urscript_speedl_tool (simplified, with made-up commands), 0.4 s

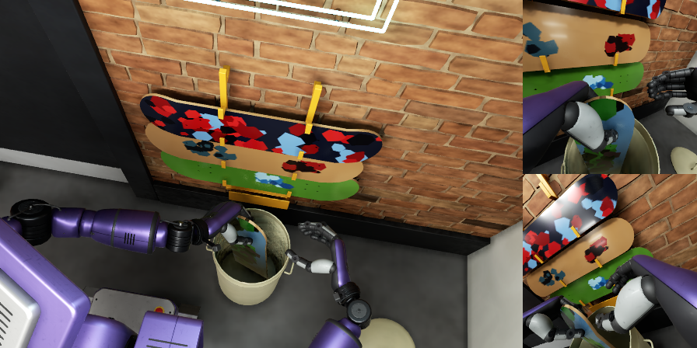R 221 1705 455, -82 36 44, 46 -4 89, 80, tips 26 28 218, 37 134 220, 7 135 219, -22 135 213, -48 139 191. L 53 1782 498, 60 77 -22, -33 0 -94, 4, tips 20 -58 216, 34 -87 218, 8 -90 218, -22 -94 211, -48 -112 190. Camera 2493, 5 92 39, 100 -5 0

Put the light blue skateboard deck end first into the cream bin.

right: speedl(in_tool([0.063, 0.039, -0.056, 0.00, -0.01, -0.01]), a=5)
right: rq_move(135)
right: set_thumb([0.000, 0.000, 0.000])
right: set_index([0.000, 0.000, 0.000])
right: set_middle([0.000, 0.000, 0.000])
right: set_ring([0.000, 0.000, 0.000])
right: set_little([0.000, 0.000, 0.000])
left: speedl(in_tool([-0.009, 0.051, 0.025, 0.06, -0.01, 0.03]), a=5)
left: rq_move(255)
left: set_thumb([0.000, 0.000, 0.000])
left: set_index([0.000, 0.000, 0.000])
left: set_middle([-0.002, -0.004, 0.003])
left: set_ring([0.000, 0.000, 0.000])
left: set_little([0.000, 0.000, 0.000])
